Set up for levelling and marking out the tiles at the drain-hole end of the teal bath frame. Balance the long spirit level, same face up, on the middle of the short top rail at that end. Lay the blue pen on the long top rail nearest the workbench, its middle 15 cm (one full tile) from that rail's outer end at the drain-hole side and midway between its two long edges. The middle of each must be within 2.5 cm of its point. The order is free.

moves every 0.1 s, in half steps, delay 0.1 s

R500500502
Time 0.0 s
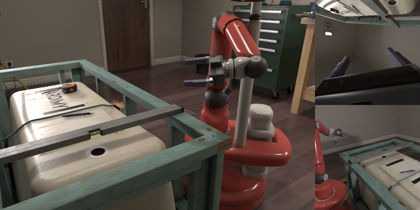C522 R525558472402511518488540409110e574521543

R496502502498500498500
R488510501491504495500
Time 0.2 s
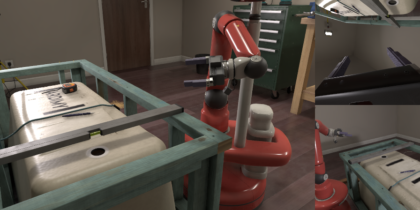C522 R525558472402512518488539409110e574521543

R470524502480514486500
R454544501467524478500
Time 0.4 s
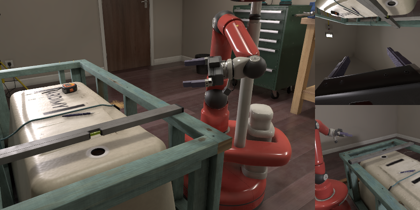C522 R521561472404519523484532407110e573522542

R438562503454534471500
R428576503440544467500
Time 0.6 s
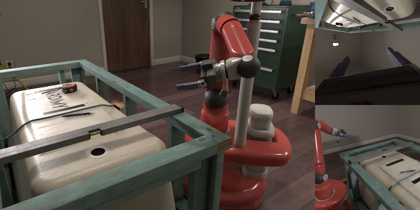C522 R517566472409529528478522405110e571522539

R420584501425556465500
R415588496414570468500
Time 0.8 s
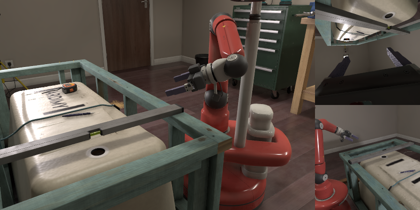C522 R508575472419548535461501408110e568523535

R410586491406582471500
R405580481402594475500
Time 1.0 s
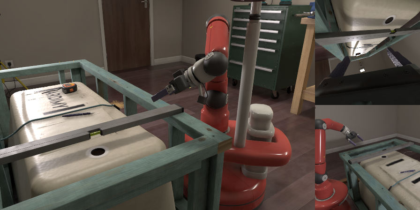C522 R497586471440572536429474434110e562525531

R398566476401602480500
R388550471404606485500
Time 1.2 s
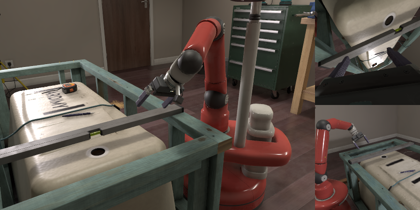C522 R489591468454583531413465464110e555528528

R378532472406606489500
R376514476414602492500
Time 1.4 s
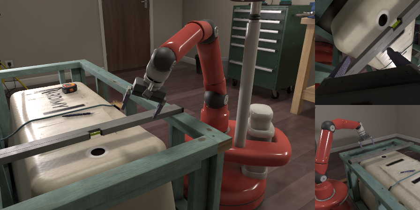C522 R473596465468594512409466523110e548530526

R377500484423596493500
R386490491435584494500
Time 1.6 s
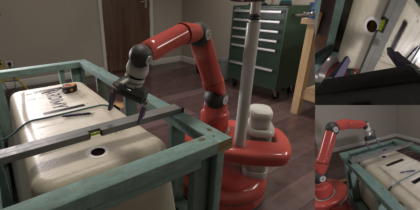C522 R460596463472596497422479559110e541533526

R399484500445568496500
R422484503458552499500
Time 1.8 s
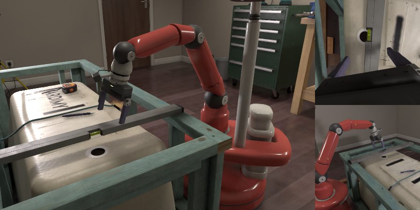C522 R450594464472595487437492578110e536535527

R448488504472534499500
R476492501486516500500
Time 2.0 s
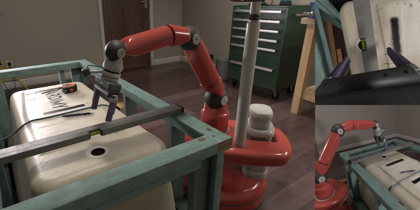C522 R446593464471594482446500584110e533536527

R494496501
hold
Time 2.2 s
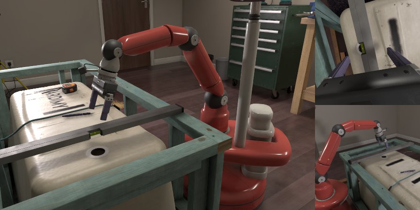C522 R445593464470594481447500585110e533536528

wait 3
R504496502
hold
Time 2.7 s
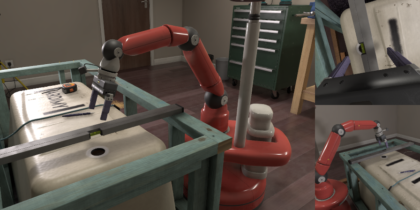C522 R445593464470594481447500585110e533536528

R504496502
hold
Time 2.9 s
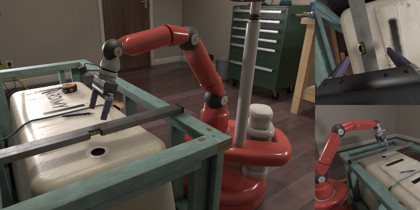C522 R446593464470594481446500584110e533536528

hold
R493522495500500500484
R485548490500500500473
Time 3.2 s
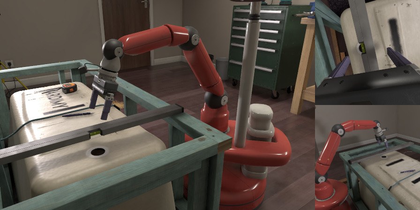C522 R445594464470594481446500584108e533536527

R480566486
R480560488500498500484
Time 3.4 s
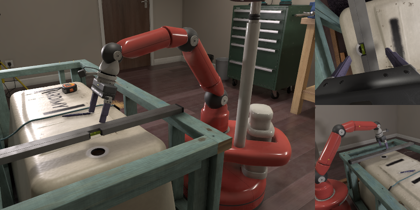C522 R443601462471594481446500584083e530538526

R485554490
R487544491
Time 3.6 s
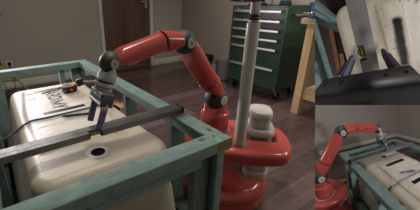C522 R441606461471594481446500584078e528540524

R493524495
R498508498
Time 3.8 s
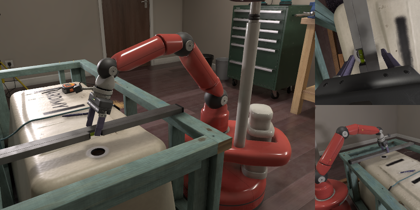C522 R440610460471594481446500584078e526542523

hold
R502498502500500500460
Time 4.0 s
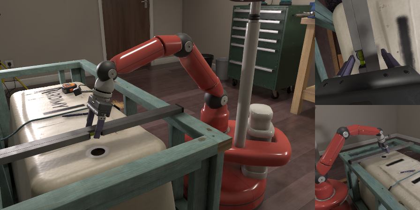C522 R440611460471594481446500584078e526542523

R502496502500500500460
R502496502500500502460
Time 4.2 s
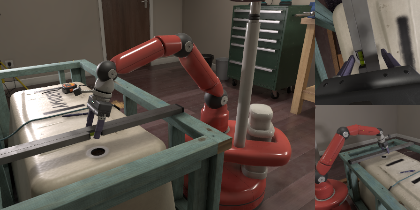C522 R440611460471594481446500584060e526542523

R500496500500500502460
R502498500500500500490
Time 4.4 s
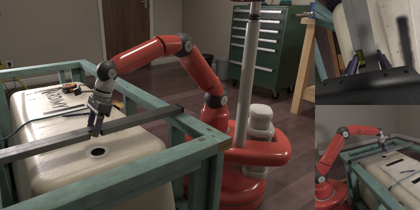C522 R440611460471594481446500584052e527542523

R502498500500500500490
R502498500500500500490
hold
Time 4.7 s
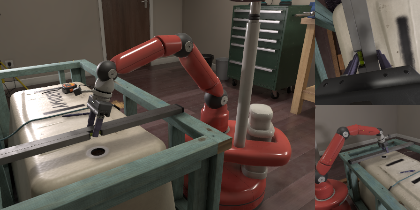C522 R440611460471594481446500584052e526542523

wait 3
R505470495
R512442484
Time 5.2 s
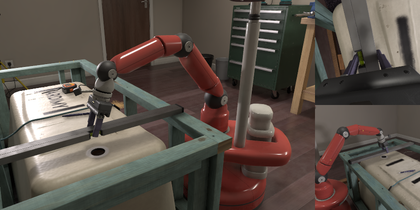C522 R440610460471594482446500584052e526542523

R533430456
R552444431
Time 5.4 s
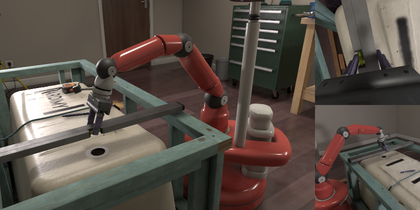C522 R443603456471594482446500584052e528542522

R564468412
R567486405
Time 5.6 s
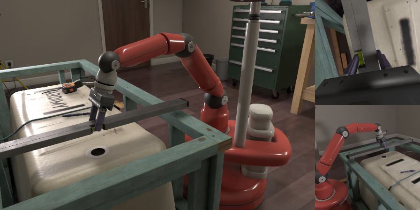C522 R449599447471594482447500585052e530542517

R569498403
R569498403
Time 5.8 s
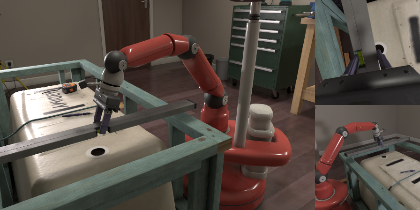C522 R454600439471594482447500585052e532544512

R569498405
R569500405
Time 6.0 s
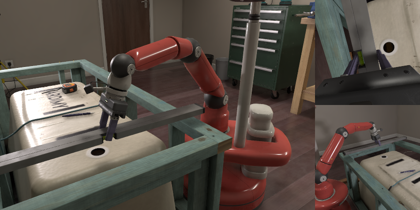C522 R461600429471594482447500585052e534547506

R570508407
R564516412
